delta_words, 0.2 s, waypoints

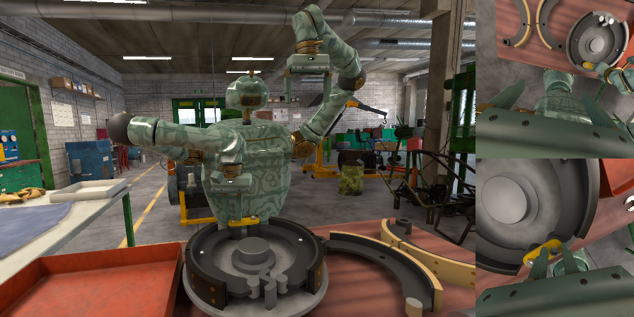R -24 248 601, 0 100 0, -99 0 17, 26. L 211 -79 665, 0 100 0, -99 0 -14, 110. Base. Camera 358, -1 14 99, 100 4 0

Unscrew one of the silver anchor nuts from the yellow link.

R right 1 away 1 cw 28 L right 0 B500500500
